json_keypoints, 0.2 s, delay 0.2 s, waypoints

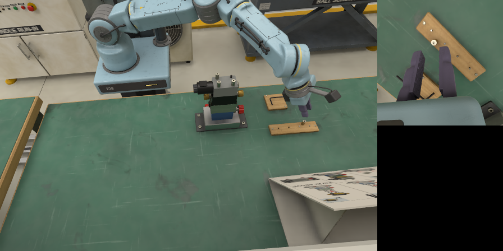R 480 645 92, 27 44 -86, 81 -58 -5, 22. Base. Camera 873 287 654, -56 -1 -83, 6 100 -5
{"arm": {"points": [448.1, 591.7, 194.3, 463.3, 656.8, 92.5, 497.0, 632.5, 90.5]}, "base": [0.0, 0.0, 0.000]}

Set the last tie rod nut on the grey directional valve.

{"arm": {"points": [446.9, 597.1, 153.1, 464.8, 666.6, 54.7, 499.9, 644.2, 54.1]}, "base": [0.0, 0.0, 0.001]}
